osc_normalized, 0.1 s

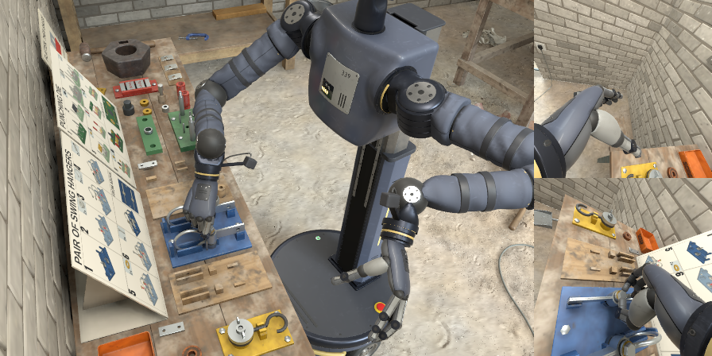R 521 44 60, 1 0 -100, 68 73 1, 5, tips 16 32 106, 18 60 109, 6 44 65, -10 41 57, -21 40 52. L 447 483 247, 78 -13 -61, -4 -99 15, 96, tips 15 12 123, 21 -106 124, 4 -106 125, -13 -107 122, -28 -104 102. Base. Camera 864 797 1025, -41 -60 -69, -84 54 3

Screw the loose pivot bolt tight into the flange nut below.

[-0.002, -0.001, 0.001, 0.003, -0.006, -0.086, 1.00, 0.000, 0.000, 0.000, 0.000, 0.000, 0.000, 0.000, 0.006, -0.010, -0.006, 0.005, -0.002, 0.000, 0.000, 0.000, 0.000, 0.000, 0.000, 0.000, 0.000, 0.000, -1.00, 0.000, 0.000, 0.000, 0.000, 0.000, 0.000, 0.000, 0.000, 0.000, 0.000, 0.000, 0.000, 0.000, 0.000, 0.000, 0.000, 0.000, 0.000]
